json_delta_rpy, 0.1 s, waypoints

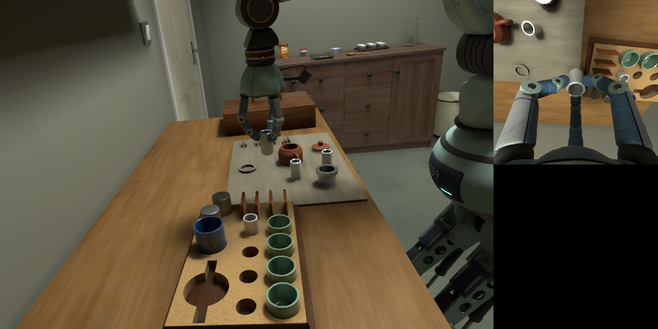R 497 75 185, 1 -1 -100, 49 87 0, 23, tips 0 -20 146, 17 10 146, -17 10 146. Base. Camera 520 782 437, 3 -91 -41, -99 1 -11

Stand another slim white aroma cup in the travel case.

{"arm": {"position": {"x": 21.0, "y": 89.8, "z": -10.0}, "rotation": {"roll": 0.1, "pitch": -0.2, "yaw": 2.6}, "grip": 0.07, "thumb": {"thumb_x": 0.0, "thumb_y": 6.2, "thumb_z": -2.8}, "index": {"index_x": -8.9, "index_y": -5.1, "index_z": -4.0}, "middle": {"middle_x": 9.0, "middle_y": -4.8, "middle_z": -4.2}}, "base": {"forward": -0.6, "left": 0.2, "turn_left": 0.0}}
